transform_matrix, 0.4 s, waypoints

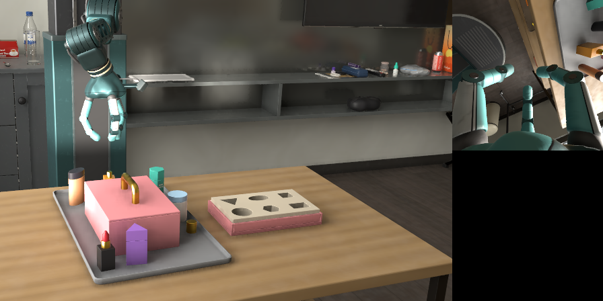R 342 -88 98, 21 -3 -98, 53 -84 14, 41, tips 0 -35 151, 23 13 150, -22 13 150. Base. Camera 1739 -564 514, -83 48 -29, 49 87 5
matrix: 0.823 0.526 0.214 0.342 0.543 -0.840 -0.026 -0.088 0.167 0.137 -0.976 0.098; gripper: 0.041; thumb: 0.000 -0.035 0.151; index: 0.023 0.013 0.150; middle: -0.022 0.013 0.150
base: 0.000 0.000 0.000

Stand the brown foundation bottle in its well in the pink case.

matrix: 0.959 0.078 0.273 0.369 0.115 -0.986 -0.124 -0.148 0.259 0.150 -0.954 0.156; gripper: 0.049; thumb: 0.000 -0.033 0.152; index: 0.028 0.016 0.152; middle: -0.028 0.016 0.152
